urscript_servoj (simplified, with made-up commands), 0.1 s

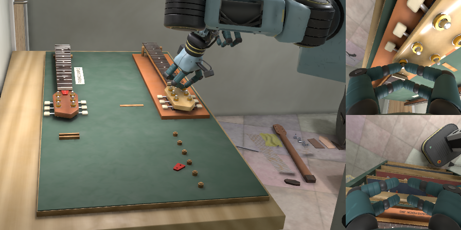R joints 113 55 -123 104 -81 74 82, 474 -265 102, 0 0 -100, -78 63 0, 13, tips 19 -15 109, 19 15 109, -19 14 109, -19 -14 109. L joints 96 39 -113 119 -117 62 162, 464 89 59, 36 -11 -93, 27 96 -1, 4, tips 19 10 109, 19 -11 109, -19 -7 109, -19 7 109. Torso joints 721. Base. Camera -195 1331 574, 44 -81 -40, -86 -50 7
right: servoj([1.9720, 0.9588, -2.1457, 1.8116, -1.4055, 1.2856, 1.4394])
right: rq_move(225)
right: set_thumb([0.019, -0.015, 0.109])
right: set_index([0.019, 0.015, 0.109])
right: set_middle([-0.019, 0.014, 0.109])
right: set_ring([-0.019, -0.014, 0.109])
left: servoj([1.6820, 0.6882, -1.9669, 2.0697, -2.0435, 1.0885, 2.8295])
left: rq_move(245)
left: set_thumb([0.019, 0.010, 0.109])
left: set_index([0.019, -0.011, 0.109])
left: set_middle([-0.019, -0.007, 0.109])
left: set_ring([-0.019, 0.007, 0.109])
set_torso([0.721])
set_base([0.000, 0.000, 0.0000])

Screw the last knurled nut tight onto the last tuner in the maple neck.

right: set_thumb([0.019, -0.015, 0.110])
right: set_index([0.019, 0.014, 0.109])
left: servoj([1.6812, 0.6884, -1.9674, 2.0694, -2.0445, 1.0868, 2.8286])
left: rq_move(255)
left: set_thumb([0.019, 0.003, 0.105])
left: set_index([0.019, -0.002, 0.104])
left: set_middle([-0.019, -0.001, 0.104])
left: set_ring([-0.019, 0.001, 0.104])
